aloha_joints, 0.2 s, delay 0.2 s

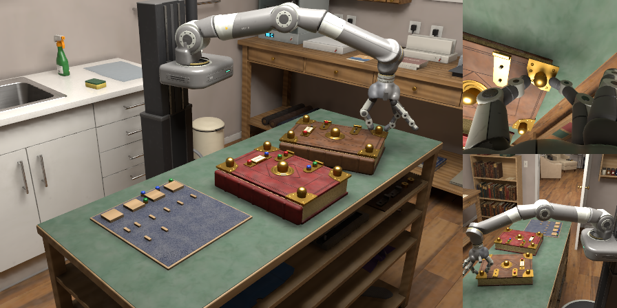R joints -14 70 -2 41 -21 81 -31, 798 176 964, 0 0 -100, 94 35 0, 35, tips 0 -30 175, 30 120 161, 0 28 178, -30 125 156. Torso joints 867. Base. Camera 1200 -1557 1616, -48 77 -42, 85 53 0
[-0.247, 1.228, -0.037, 0.714, -0.370, 1.422, -0.541, 0.23, 0.000, -0.030, 0.175, 0.030, 0.120, 0.161, 0.000, 0.028, 0.178, -0.030, 0.125, 0.156, 0.867, 0.000, 0.000, 0.000]

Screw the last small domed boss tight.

[-0.203, 1.228, 0.089, 0.716, -0.496, 1.420, -1.311, 0.23, 0.000, -0.030, 0.175, 0.030, 0.125, 0.156, 0.000, 0.028, 0.178, -0.030, 0.124, 0.156, 0.867, 0.000, 0.000, 0.000]
